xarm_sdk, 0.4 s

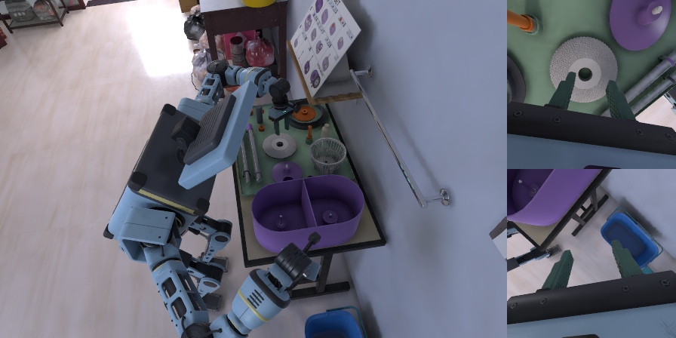R 524 -257 967, 12 35 -93, 95 -32 0, 60. L 398 441 849, 6 -18 -98, -67 -74 9, 48. Base. Camera 511 -683 1959, -15 62 -77, 99 14 -7
right.set_servo_cartesian([523.7, -257.2, 967.0, -179.8, -21.7, 71.2])
right.set_gripper_position(465)
left.set_servo_cartesian([398.0, 440.8, 848.9, 174.5, -9.4, -41.0])
left.set_gripper_position(371)
base.move(0.0, 0.0, 0.0)

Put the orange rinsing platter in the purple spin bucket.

right.set_servo_cartesian([523.4, -257.0, 967.1, -179.8, -21.7, 71.2])
left.set_servo_cartesian([402.1, 531.3, 809.1, 176.2, -7.1, -41.0])
base.move(-0.1, 0.0, 0.0)
